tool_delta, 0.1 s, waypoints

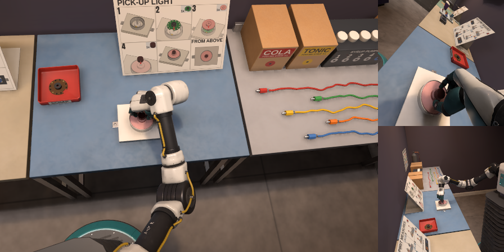R -53 1006 427, 1 100 0, -99 1 15, 18, tips 15 23 124, 15 70 126, 7 43 74, -10 40 66, -21 39 59. Base. Camera 1075, 11 92 36, 99 -12 0

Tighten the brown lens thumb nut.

R500501499500500460501t500500501i501500500m500500500r500500500l500500499 B500500500
